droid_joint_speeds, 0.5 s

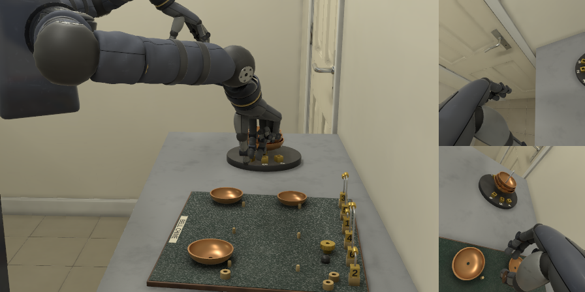R joints 79 108 -88 120 106 -47 -30, 370 -429 114, 1 0 -100, 83 56 0, 24, tips 15 27 124, 24 66 125, 6 67 125, -10 40 66, -21 39 60. L joints 94 39 -74 123 66 -98 78, 484 105 247, 0 0 -100, -100 0 0, 96, tips 15 12 123, 21 -106 124, 4 -106 125, -13 -107 122, -28 -104 102. Torso joints 700. Base. Camera -248 -1460 491, 45 85 -29, 88 -47 0

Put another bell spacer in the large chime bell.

[0.06, 0.42, -0.21, -0.31, 0.41, -0.10, -0.72, 0.75, 0.000, 0.000, 0.000, 0.000, 0.000, 0.000, 0.000, 0.000, 0.000, 0.000, 0.000, 0.000, 0.000, 0.000, 0.000, 0.00, 0.00, 0.00, 0.00, 0.00, 0.00, 0.00, 0.00, 0.000, 0.000, 0.000, 0.000, 0.000, 0.000, 0.000, 0.000, 0.000, 0.000, 0.000, 0.000, 0.000, 0.000, 0.000, 0.000, 0.000, 0.000, 0.000]
